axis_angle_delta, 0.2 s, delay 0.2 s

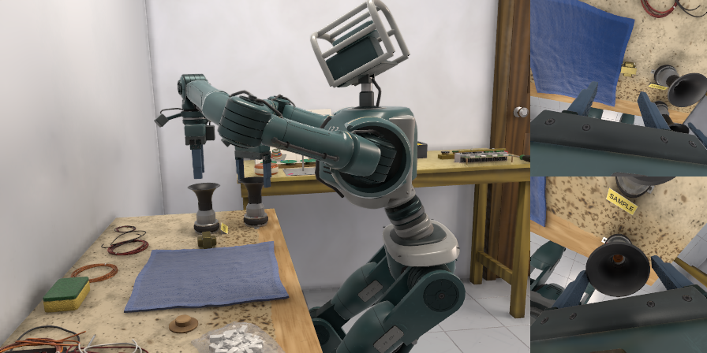R 353 -109 138, 0 0 -100, 77 -64 0, 105. L 461 128 218, 0 0 -100, 17 -99 0, 68. Base. Camera 185 1216 422, 10 -98 -20, -99 -9 -4

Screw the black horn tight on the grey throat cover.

right position: 0.0 0.0 0.0; rotation: 0.00 -0.02 -1.00 0.9; gripper: 9.0
left position: 0.0 0.0 0.0
base: 0.0 0.0 0.0
